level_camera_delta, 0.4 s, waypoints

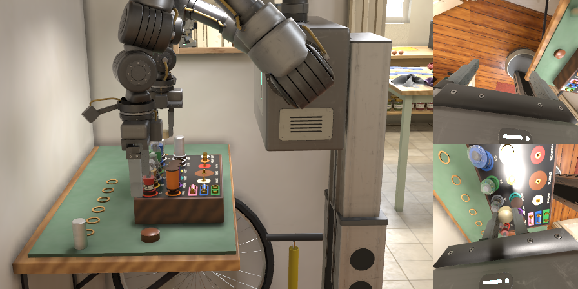R -156 423 1549, 0 100 1, 100 0 1, 28. L -151 370 1021, 0 100 0, -1 0 100, 110. Base. Camera 644, 0 29 96, 100 2 0

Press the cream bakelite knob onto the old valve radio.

R521527461499500500490 L500500500 B500500500
